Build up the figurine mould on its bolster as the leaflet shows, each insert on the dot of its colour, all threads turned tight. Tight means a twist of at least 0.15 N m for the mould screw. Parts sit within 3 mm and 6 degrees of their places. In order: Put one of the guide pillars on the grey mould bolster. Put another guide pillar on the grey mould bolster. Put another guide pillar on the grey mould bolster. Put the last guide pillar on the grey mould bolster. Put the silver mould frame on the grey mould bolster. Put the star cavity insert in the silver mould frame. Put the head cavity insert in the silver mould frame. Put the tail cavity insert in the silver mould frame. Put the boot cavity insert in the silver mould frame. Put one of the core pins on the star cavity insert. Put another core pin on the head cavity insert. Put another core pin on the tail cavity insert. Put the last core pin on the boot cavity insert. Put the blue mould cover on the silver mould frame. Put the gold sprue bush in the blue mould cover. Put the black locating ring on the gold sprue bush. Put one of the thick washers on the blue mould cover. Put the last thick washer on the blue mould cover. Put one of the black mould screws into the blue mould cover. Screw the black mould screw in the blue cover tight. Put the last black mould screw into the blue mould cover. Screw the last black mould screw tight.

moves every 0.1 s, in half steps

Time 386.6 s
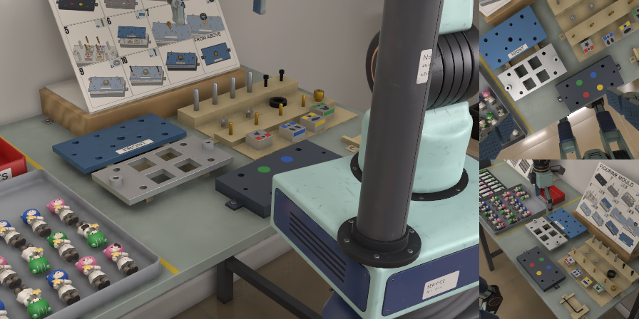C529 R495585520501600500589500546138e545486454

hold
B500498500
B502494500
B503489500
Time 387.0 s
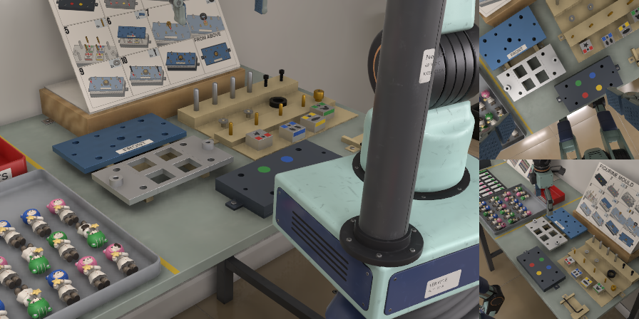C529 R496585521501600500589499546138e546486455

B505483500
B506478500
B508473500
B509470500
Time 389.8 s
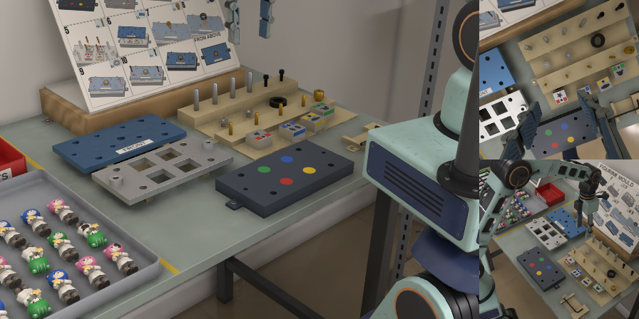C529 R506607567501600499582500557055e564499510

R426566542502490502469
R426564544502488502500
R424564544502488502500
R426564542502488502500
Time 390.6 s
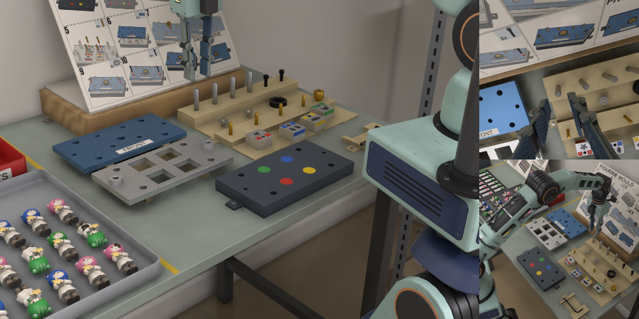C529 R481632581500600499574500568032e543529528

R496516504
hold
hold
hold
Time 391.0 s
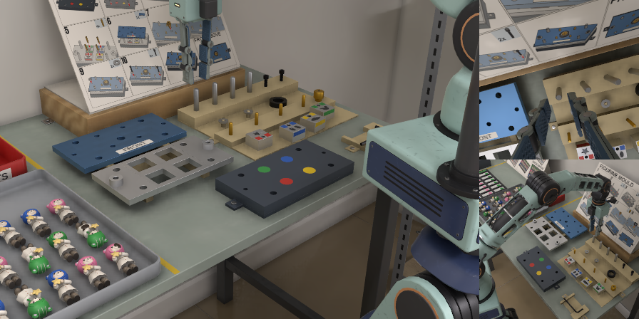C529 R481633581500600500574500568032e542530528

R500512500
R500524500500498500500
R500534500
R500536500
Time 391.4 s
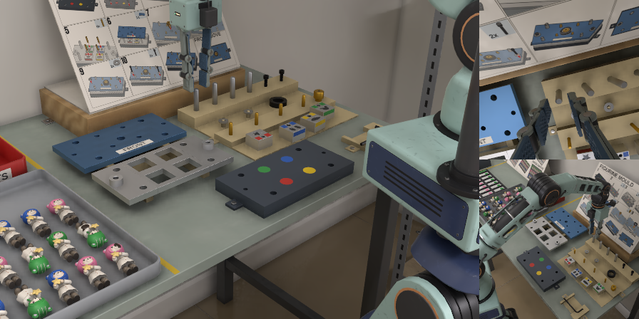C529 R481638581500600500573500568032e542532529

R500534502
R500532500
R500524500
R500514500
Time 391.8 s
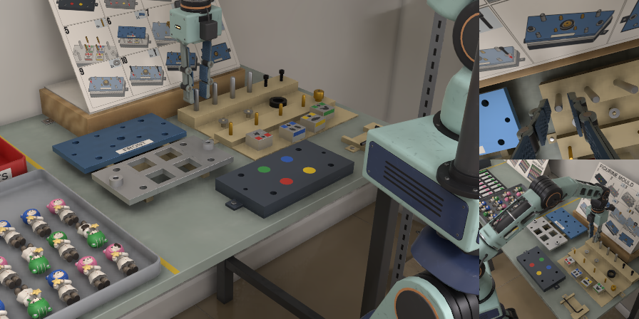C529 R481644581500600500573500568032e540535530

hold
hold
R500500500500500500468
hold
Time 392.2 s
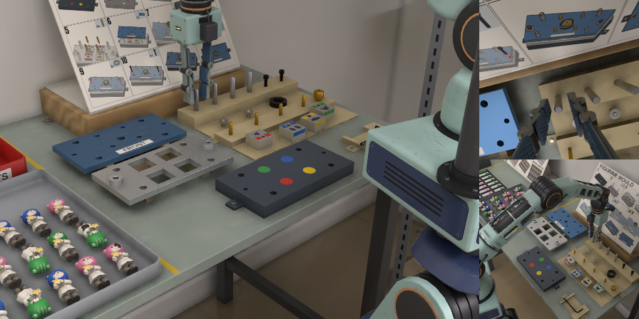C529 R481645582500600500573500568028e540536530

hold
hold
hold
hold
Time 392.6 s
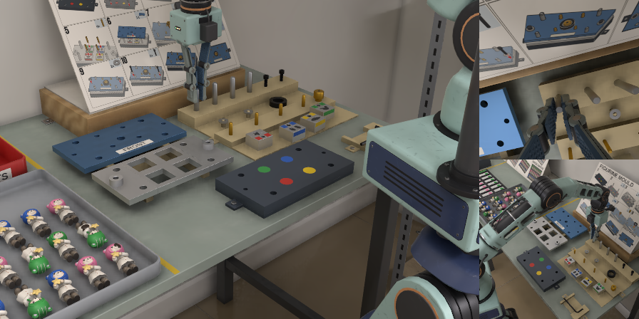C529 R481645582500600500573500568011e540536530

hold
hold
R500482500
R500464500
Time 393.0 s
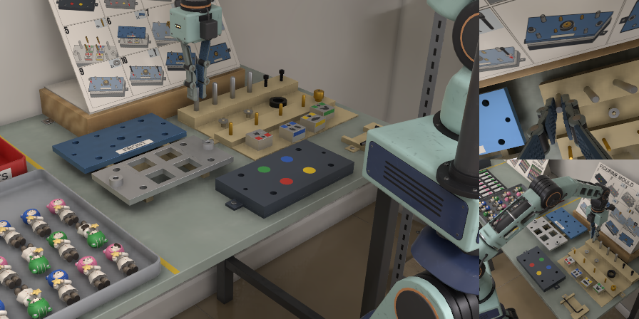C529 R481643582500600500573500568011e541535530

R500448500
R500444496
R512452473
R523464448
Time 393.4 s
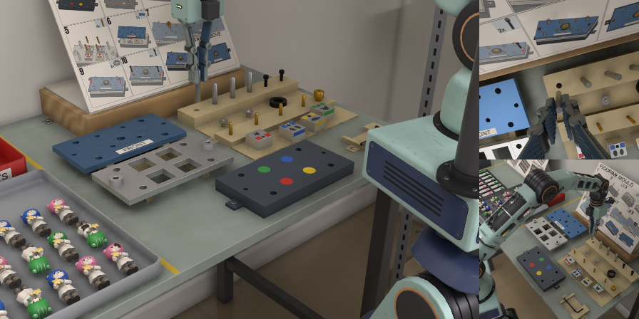C529 R482633579500600500573500568011e543527527

R533480424
R538494411
R542502407
R542502409
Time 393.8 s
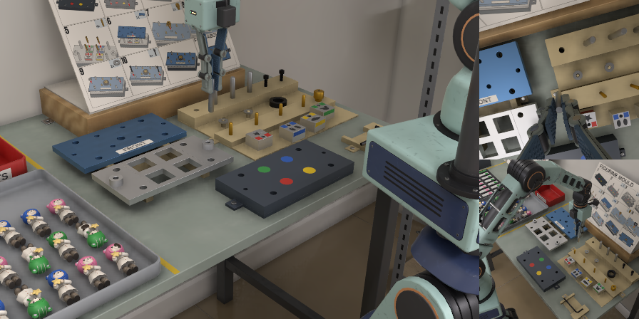C529 R491631559499600501573500568011e549512517

R542502407
R540502405
R540502405
R542502407
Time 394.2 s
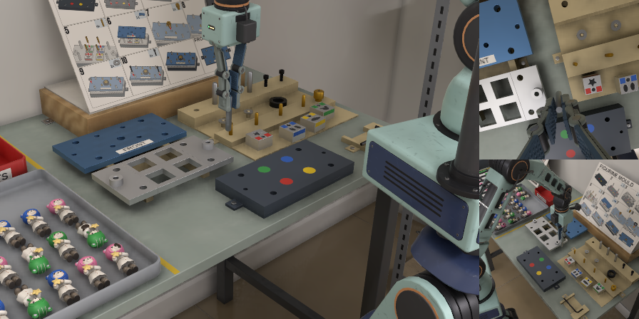C529 R499631541499600501573500568011e554502506

R542502407
R542502405
R540502405
R540502405
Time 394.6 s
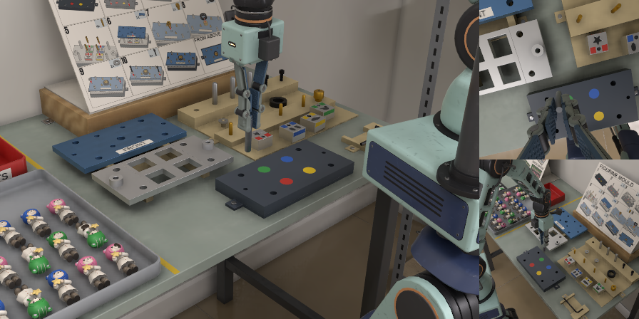C529 R508632520500600501573500568011e559494496

R540502409
R540502411
R537506419
R528510436
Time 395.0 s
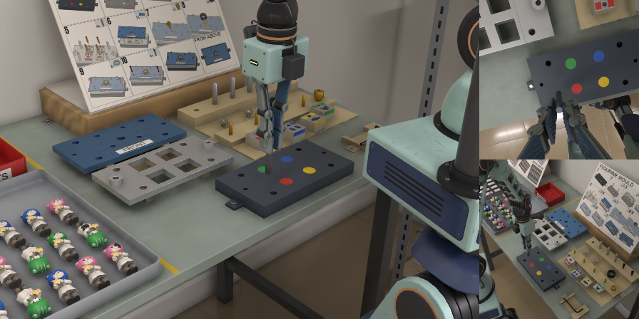C529 R518633499500600501573499568011e564490486

R515516463496502500500
R507520485
R502516496498500500500
hold
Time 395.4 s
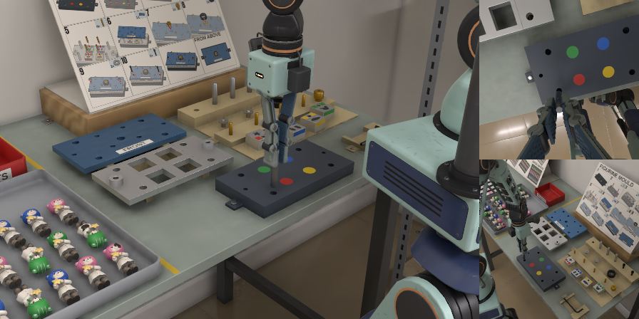C529 R520637496500600500573500568011e562490486

hold
hold
hold
R500506500
R500514502
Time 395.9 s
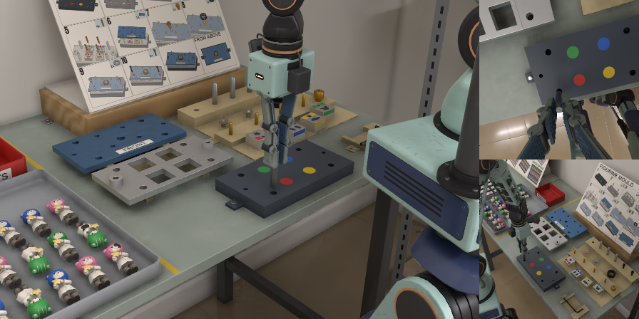C529 R520637496500600500573500568011e562490486

R500520502
R500522500
R500520500
R500518500
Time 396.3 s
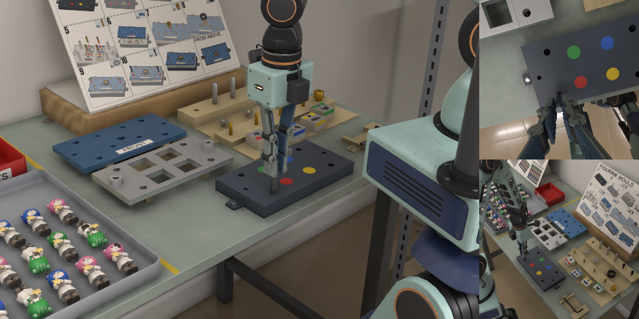C529 R520642496500600500573500568011e557493488

R500516500
R500514500
hold
hold
hold
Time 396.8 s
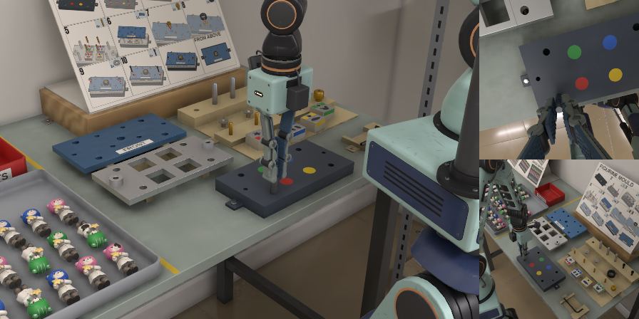C529 R520644496500600500573500568011e555494489

R500500500500500500517
hold
hold
hold
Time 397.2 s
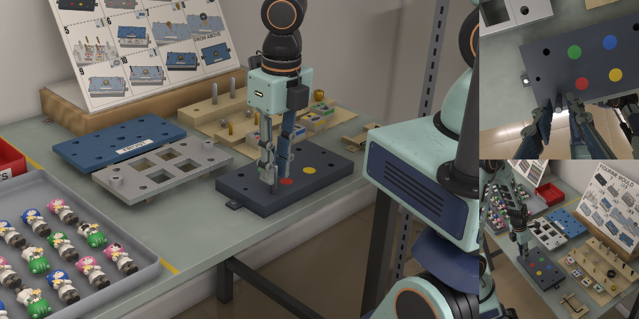C529 R520644496500600500573500568028e555494489

hold
hold
R500488500
R500466500
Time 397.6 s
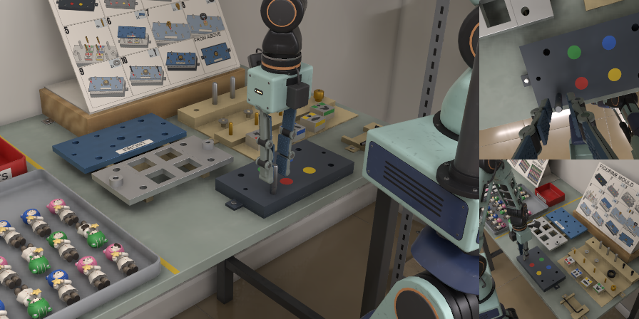C529 R519642496500600500573500568028e556494488

R497446510500500500504
R491438531
R483450559
R475476584
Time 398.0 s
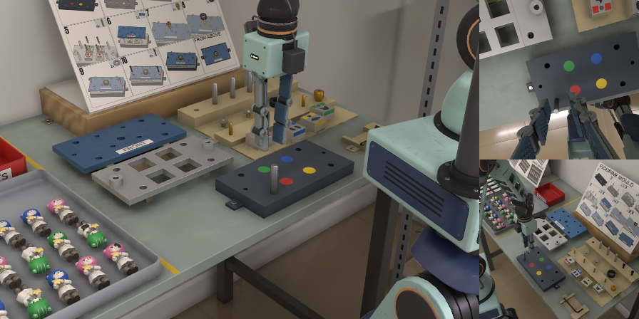C529 R517631505500600500573500568032e565489487

R471496602
R471502606
R471502606502500500500
R469500606e483530557
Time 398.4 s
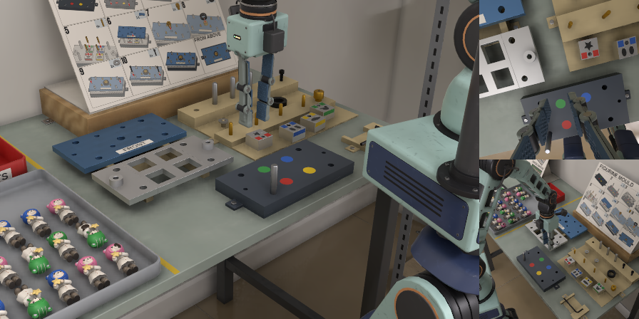C529 R510631528500600499573500568032e561494498

R469500606
R469500604
R469502604
R469502604
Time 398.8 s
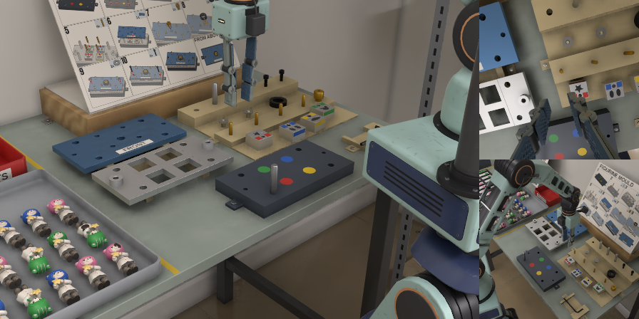C529 R503631551500600499573500568032e557503511

R469500604
R469500604
R469500604
R469500604
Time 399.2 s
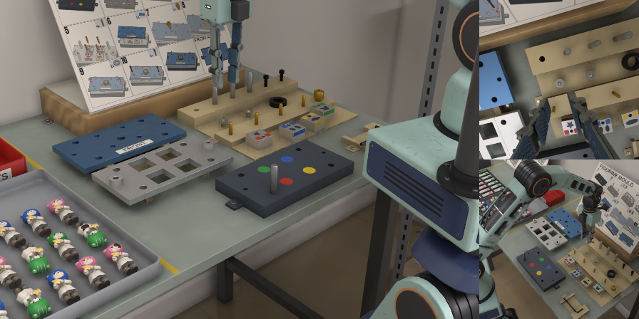C529 R496631574500600499573501568032e552514522

R472502598502500500500
R475506586
R481512563
R489520533
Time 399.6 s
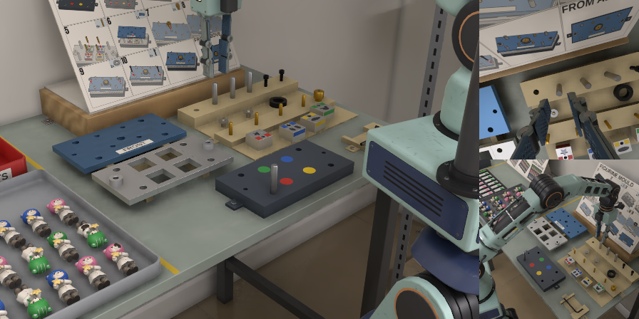C529 R491633590501600499573500568032e548529532

R495518512
R498510502
R500502500
hold
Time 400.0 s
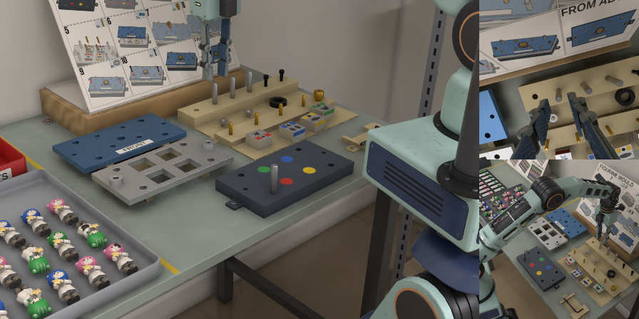C529 R491635591500600500573500568032e547531533

hold
R498512500
R498526500
R500542500
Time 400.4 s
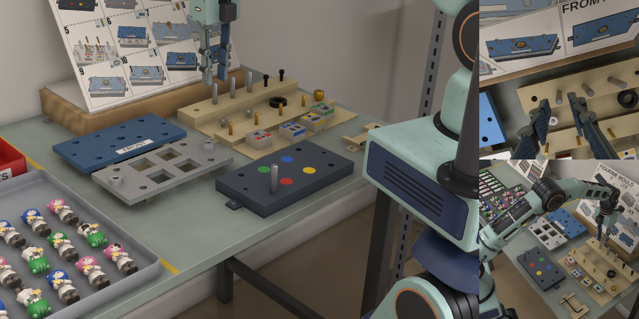C529 R491638591500600500573500568032e547532533

R500546498
R500536498
R500516500
hold
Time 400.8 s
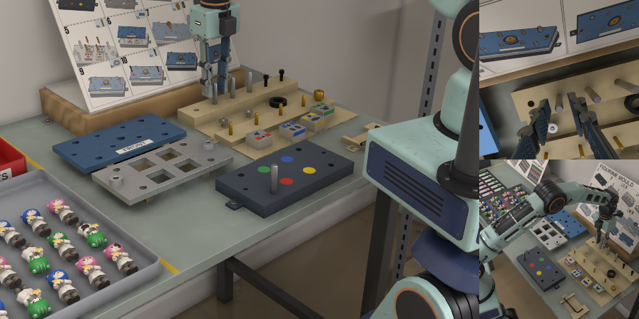C529 R491645590500600500573500568032e545536534

hold
R500500500500500500468
hold
hold
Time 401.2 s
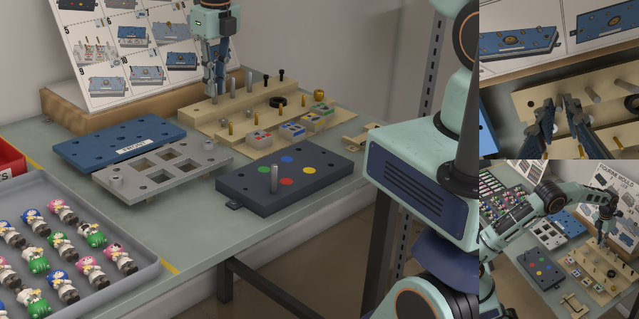C529 R491645590500600500573500568018e545536534

hold
hold
hold
hold
hold
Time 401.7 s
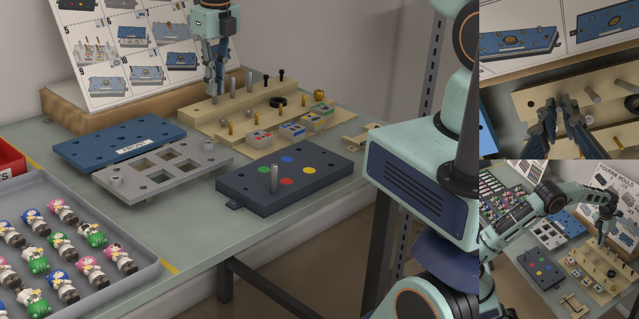C529 R491645590500600500573500568011e545536534

R500482500
R500464500
R500448500
R500444496
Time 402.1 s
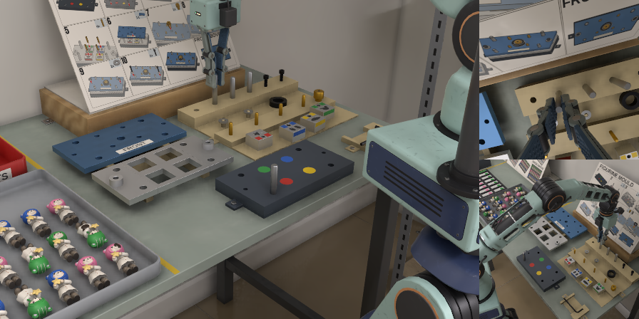C529 R491640590500600500573500568011e547532533

R504452474
R511464445
R515482421
R516494407
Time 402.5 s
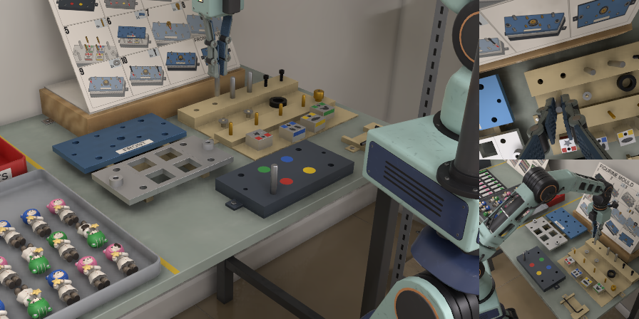C529 R492631583500600500573500568011e550520526

R516502401
R516502403
R518502401
R516502401
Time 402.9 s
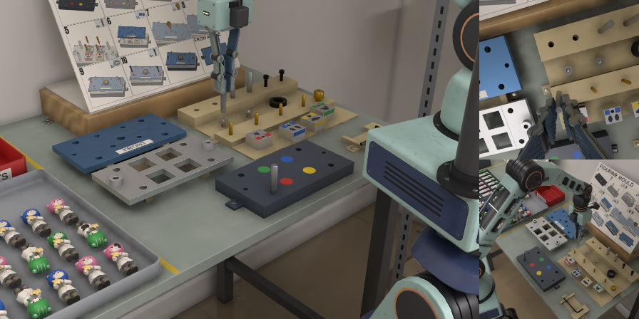C529 R497631559500600501573500568011e552508515

R516502401
R516502401
R518502401
R518502401
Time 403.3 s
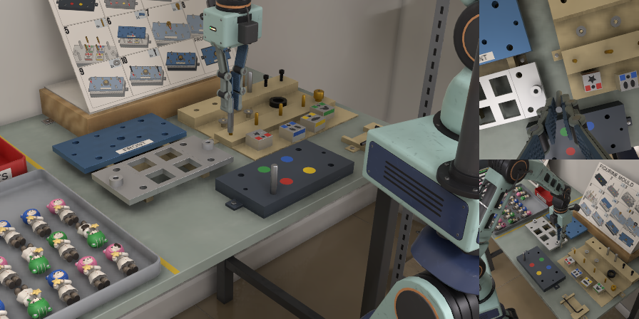C529 R501632537500600501573500568011e555500504

R516502403
R516502407
R515506419
R512510433
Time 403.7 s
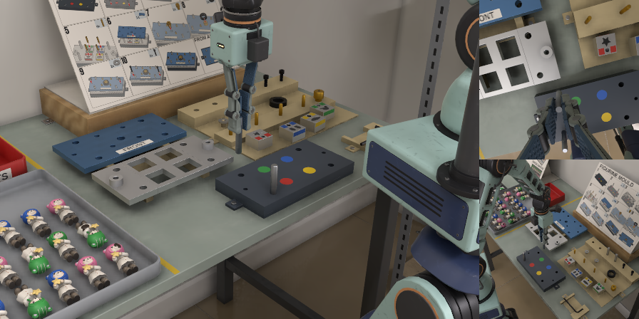C529 R504632519500600501573500568011e556495495

R507516460
R501520484
R500514496
R500504500
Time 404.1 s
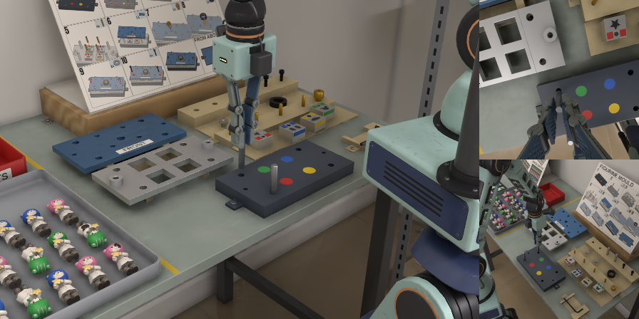C529 R505636511500600500573500568011e555496494

hold
R500500500
R500502500
R500508500
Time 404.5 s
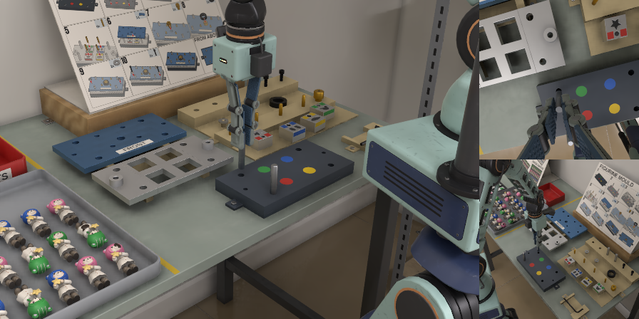C529 R505636511500600500573500568011e555496494

R500514500
R500520500
R500522500
R500522500
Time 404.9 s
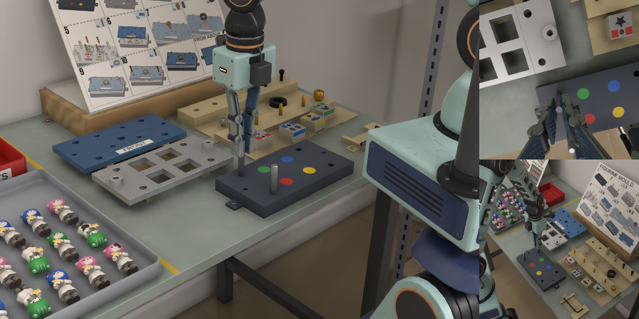C529 R505641511500600500573500568011e552498495

R500518500
R500516500
R500514500
hold
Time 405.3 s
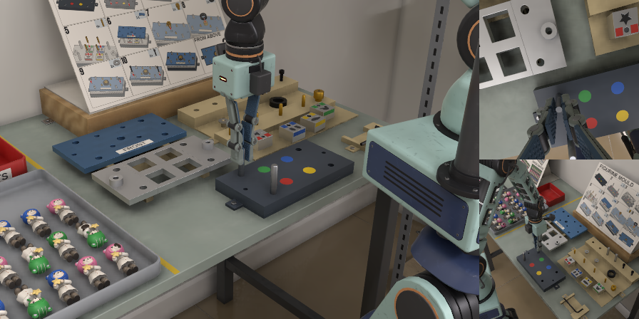C529 R505644511500600500573500568011e549500496

hold
R500502500500500500517
hold
R500500500
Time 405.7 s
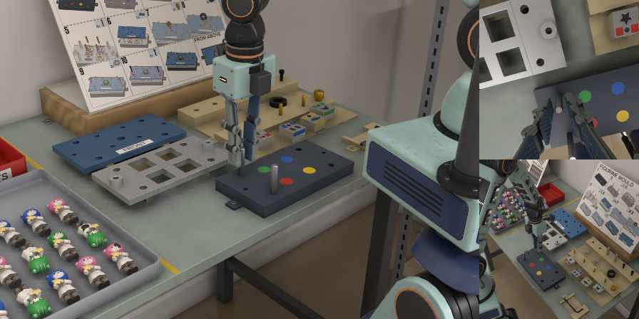C529 R505645511500600500573500568028e549500496

hold
R500496500
R500476500
R500454504500500500504
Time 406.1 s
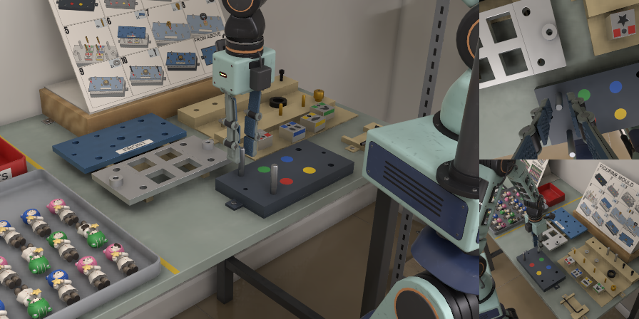C529 R505642511500600500573500568028e551499496

R500440522
R498440546
R496462576
R495488602e508516551
